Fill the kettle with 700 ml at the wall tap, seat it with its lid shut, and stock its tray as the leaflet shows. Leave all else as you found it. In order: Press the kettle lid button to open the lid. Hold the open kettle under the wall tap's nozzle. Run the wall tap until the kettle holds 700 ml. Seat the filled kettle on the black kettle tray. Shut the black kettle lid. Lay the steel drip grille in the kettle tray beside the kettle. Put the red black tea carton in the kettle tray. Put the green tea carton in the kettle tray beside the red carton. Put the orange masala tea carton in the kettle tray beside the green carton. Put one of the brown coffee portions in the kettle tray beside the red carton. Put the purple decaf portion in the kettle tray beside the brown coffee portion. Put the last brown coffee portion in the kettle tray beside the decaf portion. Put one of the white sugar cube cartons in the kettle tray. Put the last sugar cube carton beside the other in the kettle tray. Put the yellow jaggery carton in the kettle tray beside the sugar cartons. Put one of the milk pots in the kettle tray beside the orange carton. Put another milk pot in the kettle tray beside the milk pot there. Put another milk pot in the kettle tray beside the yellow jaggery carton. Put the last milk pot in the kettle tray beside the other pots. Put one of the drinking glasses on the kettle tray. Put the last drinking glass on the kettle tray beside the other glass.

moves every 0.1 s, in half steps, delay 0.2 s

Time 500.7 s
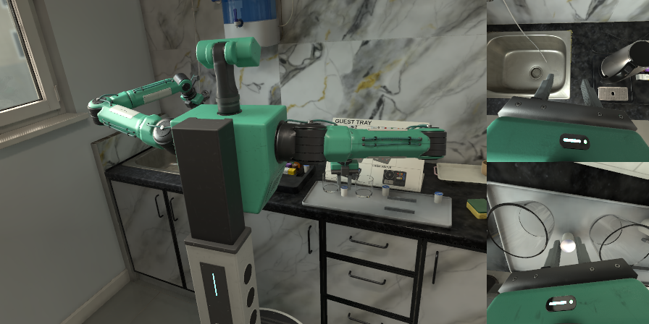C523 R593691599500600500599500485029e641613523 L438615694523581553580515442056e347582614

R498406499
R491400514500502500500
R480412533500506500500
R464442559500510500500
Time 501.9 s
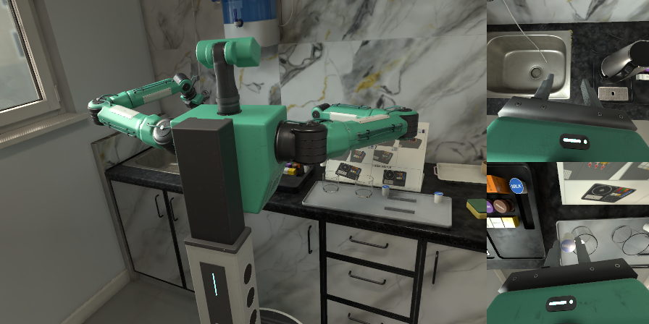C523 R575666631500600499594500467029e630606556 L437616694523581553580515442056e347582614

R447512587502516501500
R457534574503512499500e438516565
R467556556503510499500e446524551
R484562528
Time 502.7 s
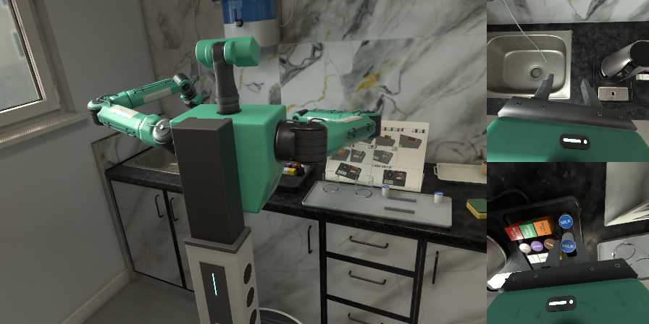C523 R558680658500600500588500452029e609614580 L437616695523581553580515442056e347582614

hold
hold
hold
R503498497
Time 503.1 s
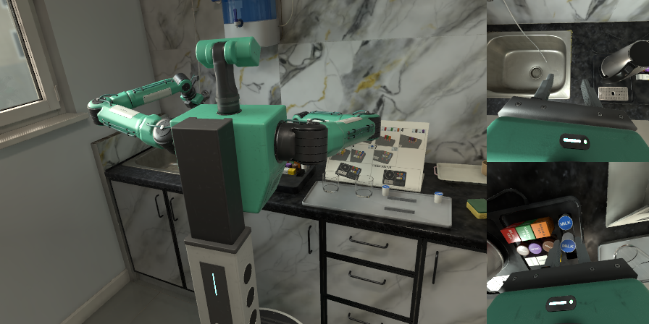C523 R558681658500600499588499452029e609614580 L437616694523581553580515442056e347582614

R503498497
hold
R501498496
hold
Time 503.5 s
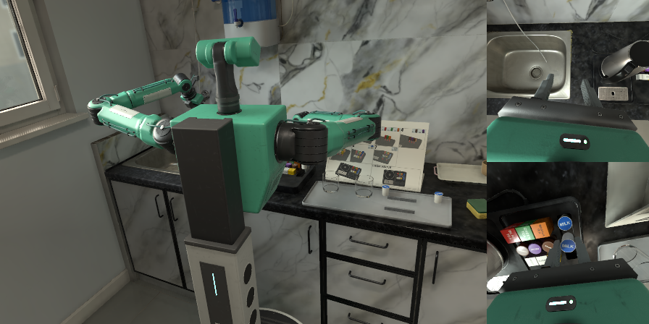C523 R559681658500600500588500452029e609614580 L437616694523581553580515442056e347582614

hold
hold
hold
hold
hold
hold
R499498497
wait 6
R503502499
R502504501
R502508501
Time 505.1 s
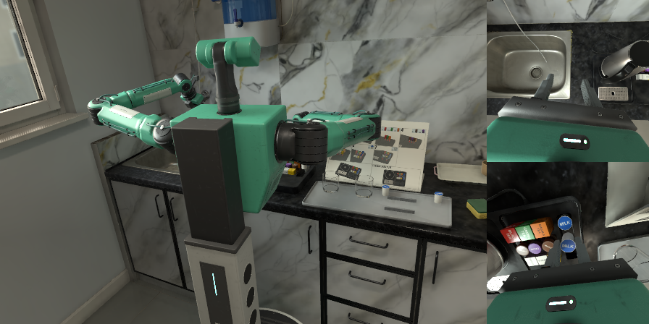C523 R559681658500600500588500452029e609614580 L437616694523581553580515442056e347582614

R502508501
R502514501
R503518499
R501524498
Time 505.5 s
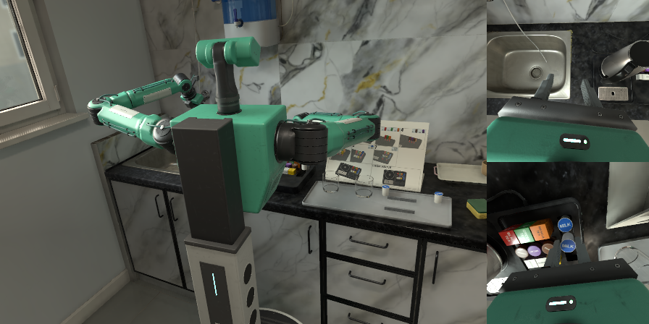C523 R559683658500600499588499452029e609615580 L437616694523581553580515442056e347582614

R503524499
R503522499
R503516499
R501510498
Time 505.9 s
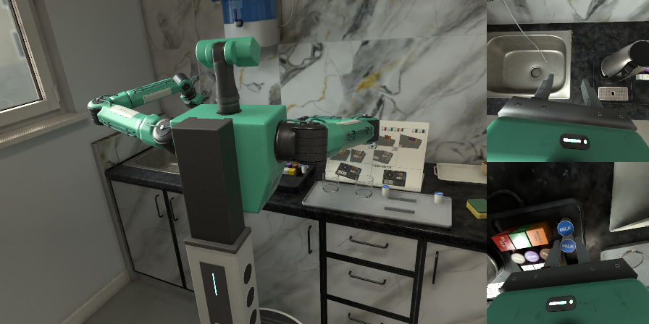C523 R559687658500600499588500452029e608618581 L437616694523581553580515442056e347582614

hold
hold
hold
hold
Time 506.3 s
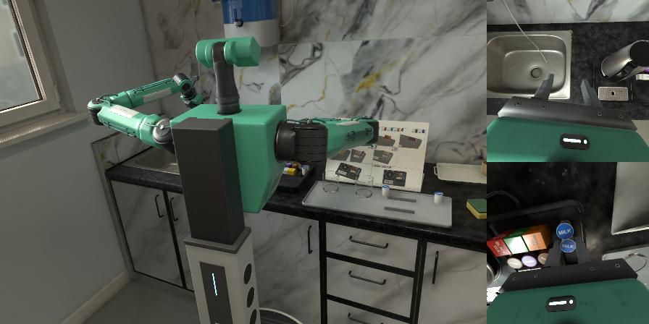C523 R559690659500600500588500452029e607619581 L437616694523581553580515442056e347582614

R499500497500500500505
hold
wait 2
R501486496
R501466496e504480501
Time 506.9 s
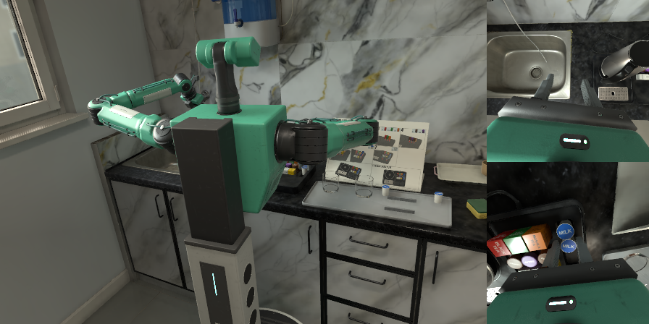C523 R559690659500600499588499452034e607619581 L437616694523581553580515442056e347582614

R503440497e508466501
R506414496e511460500
R519406483e524456487
R539418463e542458466
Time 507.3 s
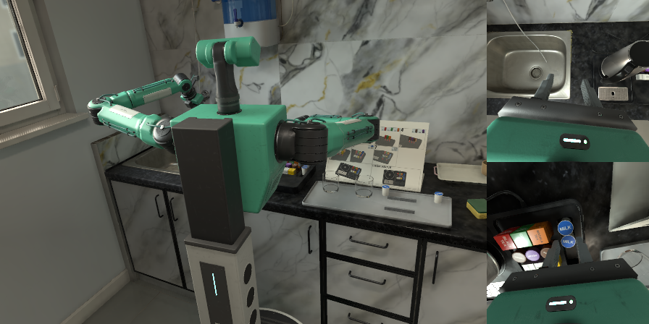C523 R559684659500600500588500452034e608616581 L437616694523581553580515442056e347582614

R561444443
R577470432
R581490427499500502512
R584494426
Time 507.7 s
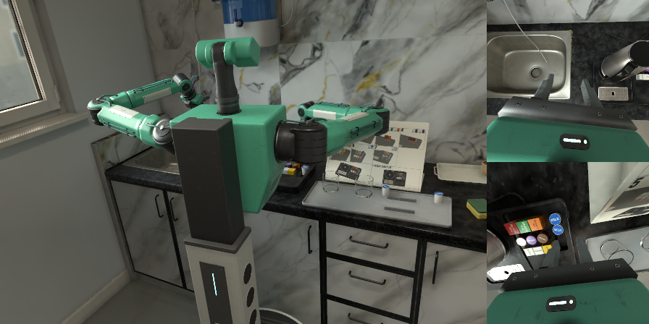C523 R567668652501600500588499452034e617607574 L437615695523581553580515442056e347582614

R581494427500500500500e553492417
R581494427e546490419
R582494425e544490412
R584496426
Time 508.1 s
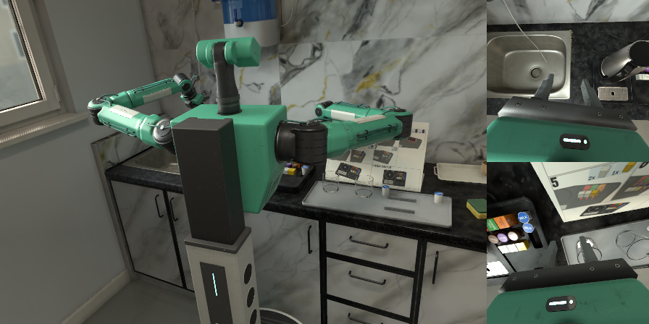C523 R581666639500600500588500452046e630606557 L438615694523581553580515442056e347582614

R581496427
R583494428
R581494427
R581494427
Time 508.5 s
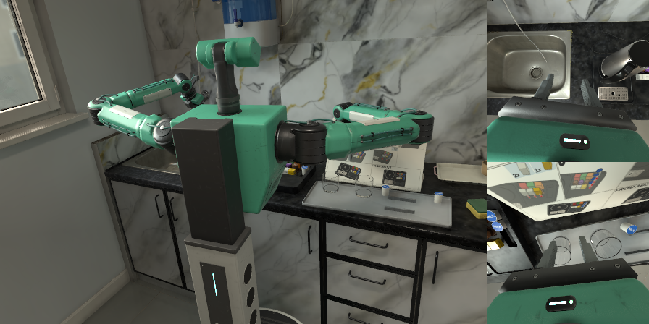C523 R601666623500600500588500452046e638605537 L437615694523581553580515442056e347582614

R582494425e514488414
R581494427e509488414
R581502429e505492421
R577518432e502496430
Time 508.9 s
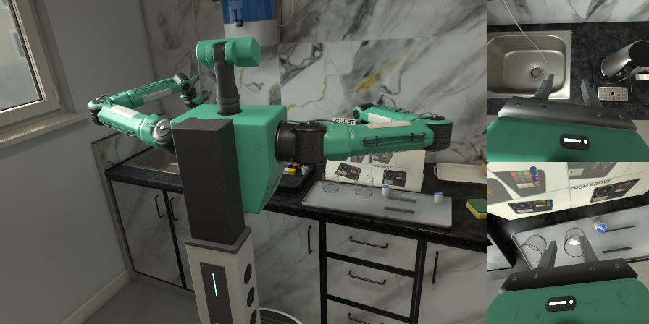C523 R618665608500600500588500452046e642603518 L438615694523581553580515442056e347582614

R560546445
R535574468
R514584486
R504568495
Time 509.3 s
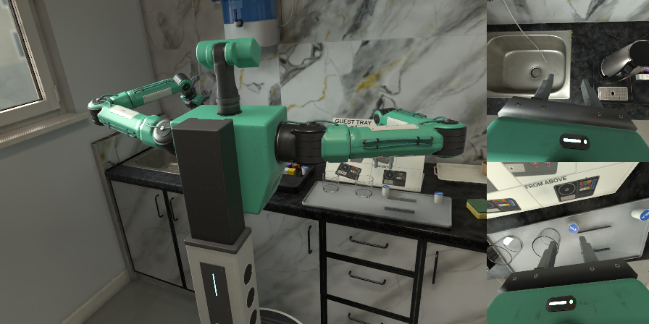C523 R633669594500600500588501452046e643603502 L438615694523581553580515442056e348583614

R498540499
R498518499
hold
hold
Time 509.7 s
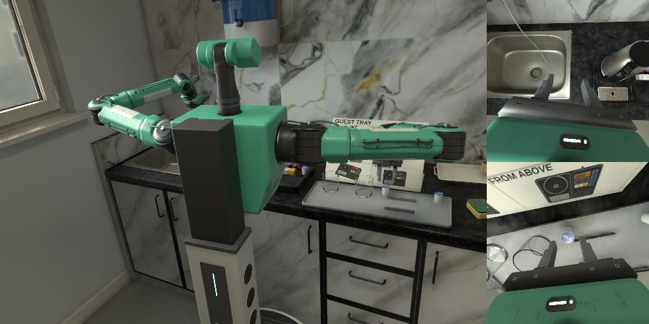C523 R635683593500600500588500452046e643606502 L438615694523581553580515442056e348582614

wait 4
R498498499
hold
hold
hold
R499498497
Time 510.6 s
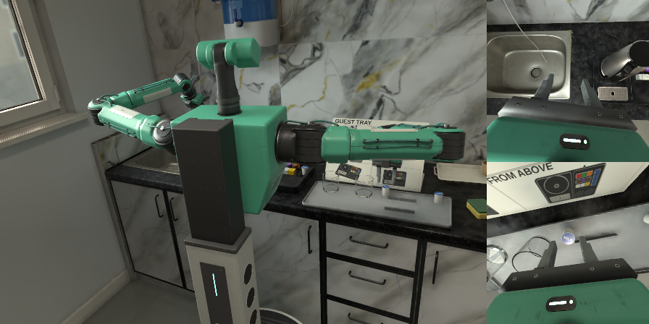C523 R635684593500600500588500452046e643607503 L438615694523581553580515442056e348582614

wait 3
R501512498
R501526498
R501534498
R500530500
R501518498
